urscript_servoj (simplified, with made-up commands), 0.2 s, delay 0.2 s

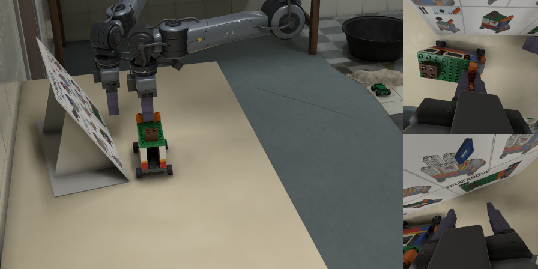R joints -29 7 -15 109 10 -80 55, 242 -189 87, 0 0 -100, -74 -67 0, 70. L joints -3 2 -43 94 -12 -91 7, 297 -20 125, 0 0 -100, -74 -67 0, 14. Torso joints 699. Base. Camera 1465 939 925, -72 -49 -50, -55 84 -3
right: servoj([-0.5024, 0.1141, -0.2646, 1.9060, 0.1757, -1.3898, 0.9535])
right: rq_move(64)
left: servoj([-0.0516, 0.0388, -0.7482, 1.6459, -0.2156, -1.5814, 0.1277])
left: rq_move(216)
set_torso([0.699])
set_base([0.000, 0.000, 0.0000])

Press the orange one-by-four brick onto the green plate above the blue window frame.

right: servoj([-0.5054, 0.1153, -0.2647, 1.9101, 0.1761, -1.3914, 0.9536])
left: servoj([-0.0475, 0.0532, -0.7676, 1.6193, -0.2090, -1.5525, 0.1410])
left: rq_move(255)
set_torso([0.698])
set_base([0.000, 0.000, -0.0005])
